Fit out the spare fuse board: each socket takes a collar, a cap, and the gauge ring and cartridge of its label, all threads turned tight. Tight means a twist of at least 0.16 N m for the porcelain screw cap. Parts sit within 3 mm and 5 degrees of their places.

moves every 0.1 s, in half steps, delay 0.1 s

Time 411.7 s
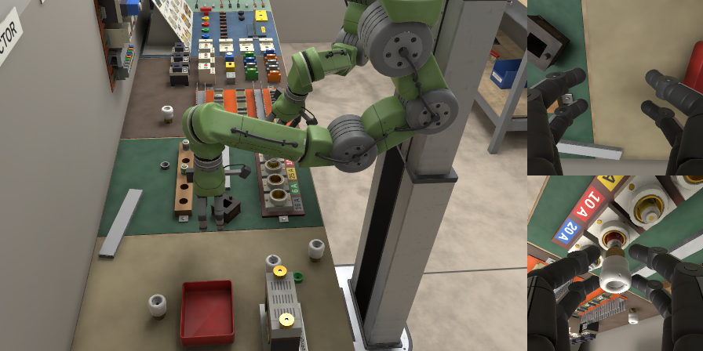C540 R514701537474594523434500425027t518478647i518522647m482524647r482476647e570659587 L474703457500600500508500400059t519538647i518463647m482462647r482538646e550655462

R502500502m500485496
hold
R502500502m500485495
Rm500484495r500515496
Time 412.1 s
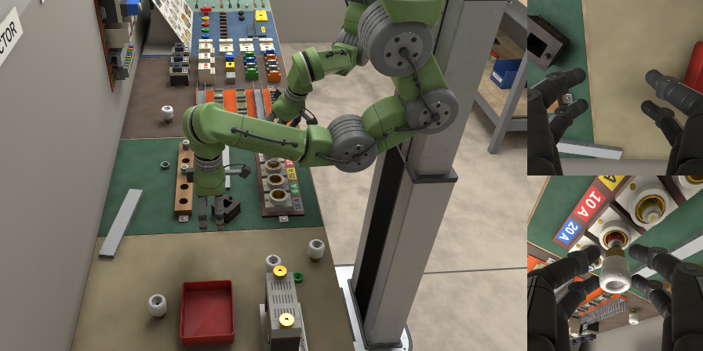C540 R514701538474594523434500425027t518478647i518522647m482524647r482476647e570659587 L474703457500600500508500400059t519538647i518463647m482462647r482538646e550655462

R502500500
Rr500516495
Rm500484495 L495502510500500502500t500494500i500506500m500506500r500495500
Rm500483495 L486510527500500504500t500489500i500511500m500511500r500489500
Rr500517495 L474516550500500506500t500497499i500505499m500505499r500495499
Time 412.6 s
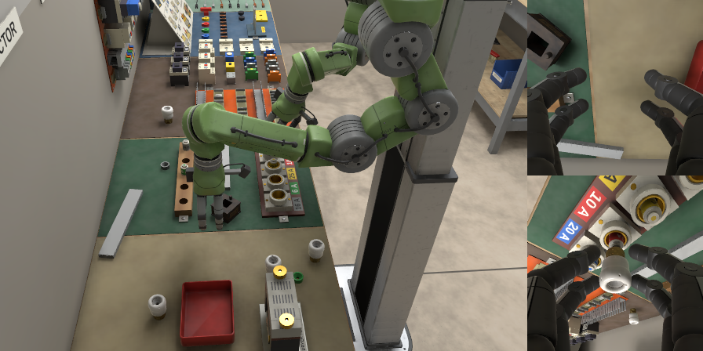C540 R514701538474594523434500425027t518478647i518522647m482524647r482476647e570659587 L473704459499600500508500400050t519532647i518467647m482466647r482534647e549656463

Rm500483494 L463522571500500506500t500493498i500511498m500511498r500489498
L454524585500500506500t500496500i500504500m500503500r500497500
Rm500482494r500518494 L451522591500500506500t500496501m500503501r500497501
L449516591501500508500t500500501i500502500m500501500r500499500
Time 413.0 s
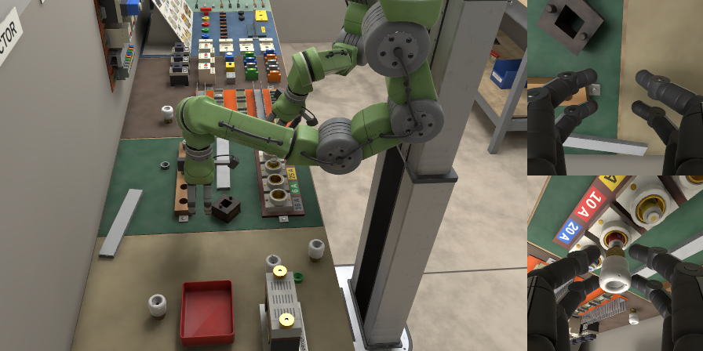C540 R514701538474594523434500425027t518478647i518522647m482523647r482476647e570659587 L463709476495600499508499400036t519527646i518474646m482473646r482527646e542659466

L449512593501500508500t500495499i500510498m500510498r500490498
Rm500482494r500519494 L451508593501500508500t500499500i500499500m500501500r500499500
L451502593501500508500i500497501
Rm500481494 L451498593502500506500
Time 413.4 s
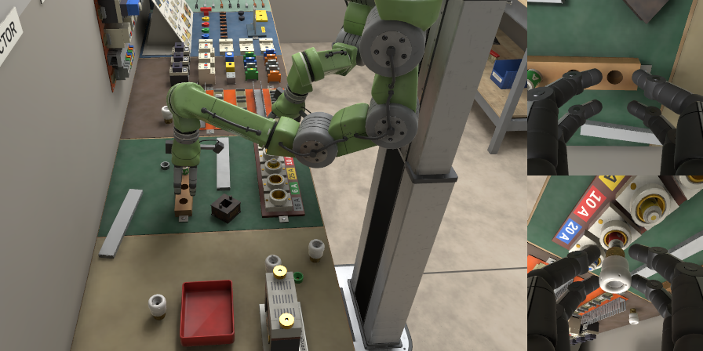C540 R514701538474594523434500425027t518478647i518522647m482523647r482476647e570659587 L452711496490600499508499400033t519525646i518476646m482476646r482524646e531659473

L451498593502500506500t500501500
Rm500481493r500520493 L449498593501500508500
L449498593501500508500
Rm500480493 L451500591501500508500
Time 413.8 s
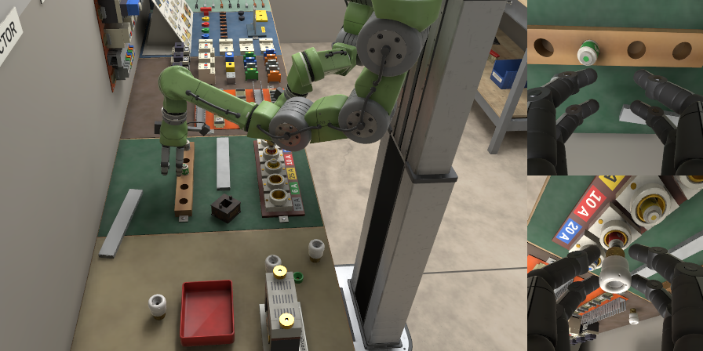C540 R514702538474594523434500425027t518478647i518522647m482523647r482476647e570659587 L440711516486599498508499400036t519526647i518474647m482475646r482525646e519654484

Rr500521493 L451506591501500508500
L461516573501500508500
L475526546501500508500
Rr500522493 L490528523
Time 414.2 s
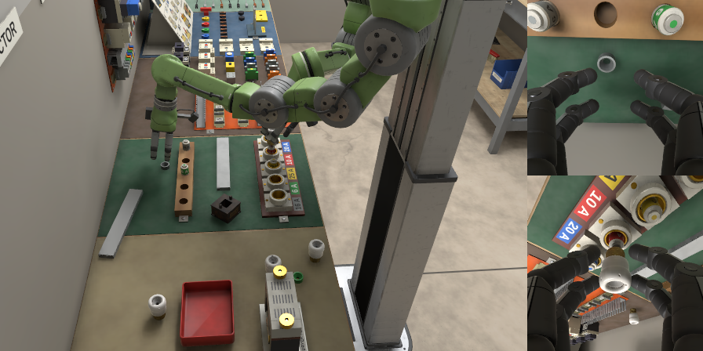C540 R514702538474594522434500425027t518478647i518522647m482523647r482476647e570659587 L432715532482598498508499400036t519526647i518474647m482475646r482525646e510648494

Rm500479493
Rr500522492
L500498496500500502500
Rr500523492
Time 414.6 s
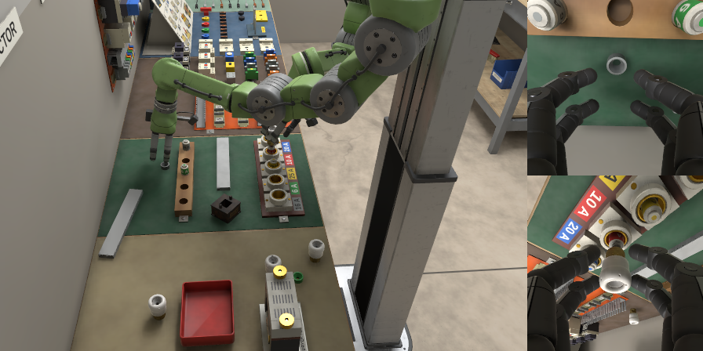C540 R514702538474594523434500425027t518478647i518522647m482523647r482476647e570659587 L431716533480598498508500400036t519526647i518474647m482475646r482525646e510648494

Rm500478492
hold
hold
Rr500523491 L502498496
Rm500477492r500524491
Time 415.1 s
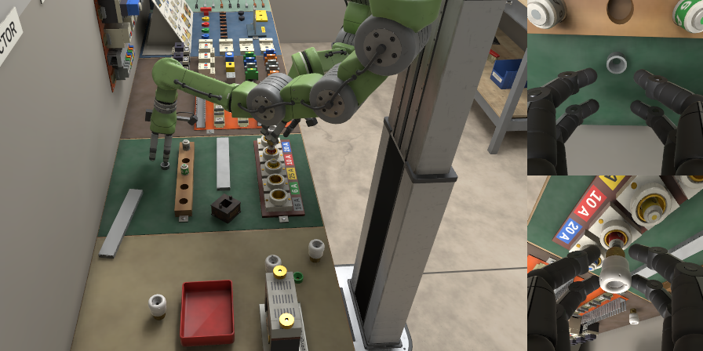C540 R514702538474594522434500425027t518478647i518522647m482523647r482477647e570659587 L431717533480598498508500400036t519526647i518474647m482475646r482525646e510648494

hold
hold
R502504496m500477491 L498516498
R502508496m500476491 L496532498t500498500i500502500m500501500r500499500
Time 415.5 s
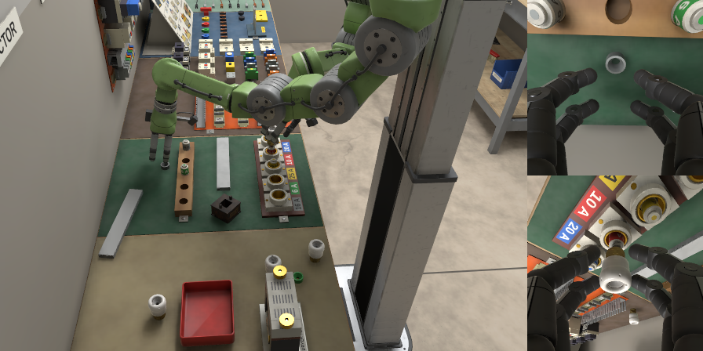C540 R514702538474594523434500425027t518478647i518522647m482523647r482477647e570659587 L431717533480598498508500400036t519526647i518474647m482475646r482525646e509648495

R502516496r500525491 L494536496t500497499i500505498m500504499r500496499
R502522498 L494530498t500498500i500503500m500502500r500499500
R502524498 L496524498t500496500i500505500m500504500r500496500
R502524498r500525490 L500516498m500504501r500497501
